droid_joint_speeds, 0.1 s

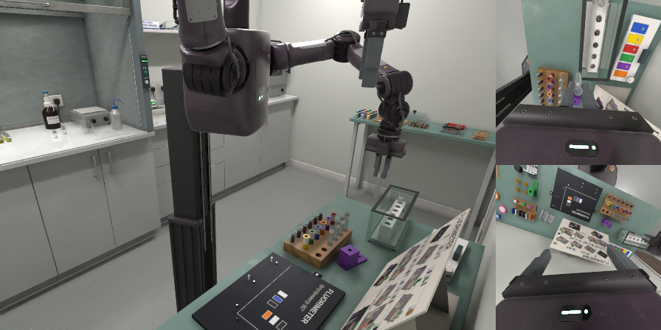R joints -5 146 32 109 -84 59 132, 391 -268 586, 0 0 -100, 0 100 0, 110. L joints 103 27 -117 91 -69 11 42, 509 126 248, 0 0 -100, 92 -38 0, 14. Torso joints 928. Base. Camera 348 -857 639, -26 89 -38, 96 29 2

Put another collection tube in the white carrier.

[0.01, -0.01, 0.00, 0.00, 0.00, 0.00, 0.00, 0.00, 0.00, 0.09, -0.16, -0.63, -0.01, 0.21, -0.61, 0.90, 0.001, 0.000, 0.000, 0.00]
